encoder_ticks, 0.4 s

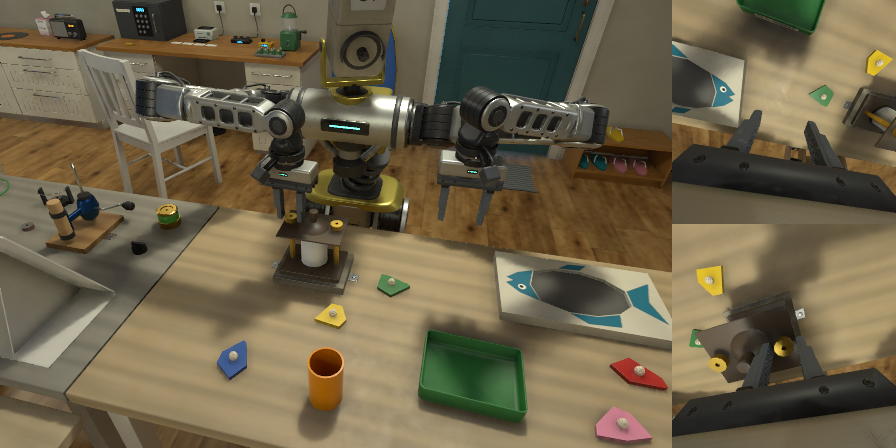R joints 112 29 -93 115 -70 89 -91, 345 -63 152, 0 0 -100, -6 -100 0, 34. L joints 125 68 -98 119 -67 104 -126, 341 279 204, 0 0 -100, 2 -100 0, 60. Torso joints 357. Base. Camera 1050 196 659, -79 -18 -58, -23 97 1
3318,2378,991,3355,1254,3060,1011,34,3470,2817,929,3400,1290,3235,620,60,357,0,0,2048

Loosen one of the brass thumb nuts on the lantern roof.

3374,2371,930,3354,1285,3014,1579,34,3469,2817,929,3400,1289,3234,620,60,357,0,0,2048
